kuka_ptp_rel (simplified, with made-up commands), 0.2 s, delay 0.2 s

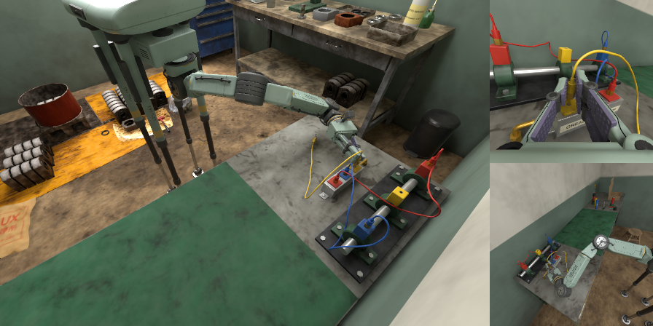R joints 1 107 -124 81 -144 101 113, 921 170 94, 80 -59 -7, -58 -80 12, 12. Torso joints 614. Base. Camera 1012 -448 637, -48 47 -74, 73 69 -3

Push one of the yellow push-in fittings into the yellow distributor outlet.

PTP_REL {A1 -0.04, A2 -0.94, A3 0.01, A4 -0.51, A5 0.11, A6 -0.46, A7 0.17}
GRIP(0.0)
